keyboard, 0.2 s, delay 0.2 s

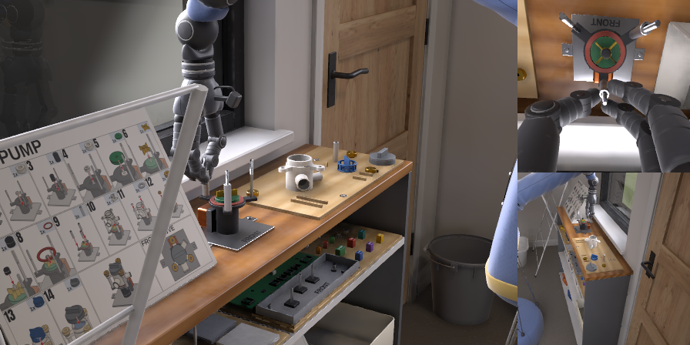R -106 452 1372, 1 100 -4, -53 -2 -85, 2, tips 0 -14 176, 15 13 178, -15 8 177. Camera 1427, 0 32 95, 100 0 0

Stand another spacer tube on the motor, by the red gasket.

> z8 thumb 0 -3 0 index 0 3 0 middle 0 2 0
